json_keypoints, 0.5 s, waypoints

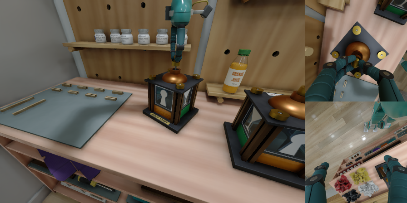R 270 -326 386, 0 0 -100, 0 100 0, 126, tips 0 -75 146, 12 74 147, -12 74 147. L 517 291 245, 10 4 -99, -73 -68 -10, 5, tips 0 12 145, 12 -8 147, -12 -11 146. Base. Head 45 32. Camera 171 63 317, 60 60 -53, 71 -71 0
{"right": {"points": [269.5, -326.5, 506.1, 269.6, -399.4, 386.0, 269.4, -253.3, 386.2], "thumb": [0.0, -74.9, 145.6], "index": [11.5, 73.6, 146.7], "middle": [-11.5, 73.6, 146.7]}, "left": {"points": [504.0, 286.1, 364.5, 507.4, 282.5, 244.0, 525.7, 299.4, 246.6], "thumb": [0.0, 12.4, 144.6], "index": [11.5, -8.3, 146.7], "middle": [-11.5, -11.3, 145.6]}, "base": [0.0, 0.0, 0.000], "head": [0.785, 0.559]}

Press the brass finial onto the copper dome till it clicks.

{"right": {"points": [269.5, -326.7, 506.1, 269.7, -399.5, 386.0, 269.4, -253.4, 386.2]}, "left": {"points": [504.6, 286.4, 354.8, 509.7, 283.6, 234.6, 524.3, 297.2, 236.5], "thumb": [0.0, -15.9, 128.5], "index": [11.5, 15.8, 133.8], "middle": [-11.5, 9.6, 135.0]}, "head": [0.783, 0.559]}
